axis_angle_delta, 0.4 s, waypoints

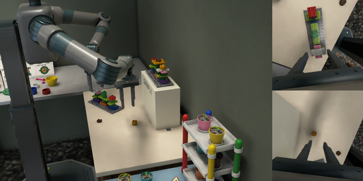R 466 -277 121, 0 0 -100, -100 -4 0, 48. L 344 74 106, 0 0 -100, -88 -47 0, 80. Base. Camera 109 -1808 911, 24 88 -41, 96 -28 -5

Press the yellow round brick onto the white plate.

right position: 2.8 -2.4 -7.0; rotation: 0.00 0.00 -1.00 28.2
left position: 6.7 7.3 5.8; rotation: 0.01 0.00 1.00 10.2
base: 0.0 0.0 0.0
